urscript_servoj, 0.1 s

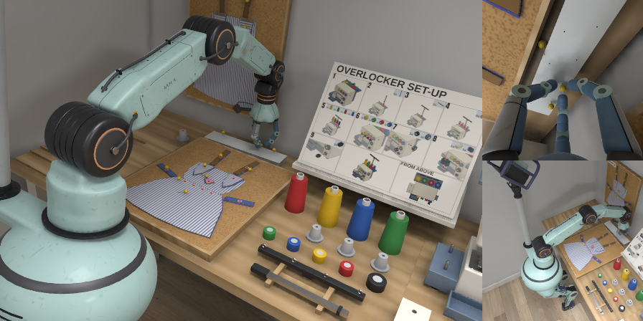R joints 3 55 56 1 58 -2, 649 -40 22, 3 0 -100, 100 -3 3, 20, tips 0 -18 147, 16 9 146, -16 9 146. Torso joints 262. Base. Camera -525 -574 668, 78 40 -49, 50 -86 9
servoj([0.0599, 0.9676, 0.9791, 0.0143, 1.0113, -0.0375])
rq_move(218)
set_thumb([0.000, -0.018, 0.147])
set_index([0.016, 0.009, 0.146])
set_middle([-0.016, 0.009, 0.146])
set_torso([0.262])
set_base([0.000, 0.000, 0.0000])

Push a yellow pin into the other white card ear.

servoj([0.0603, 0.9731, 0.9743, 0.0155, 1.0136, -0.0384])
set_middle([-0.016, 0.009, 0.147])
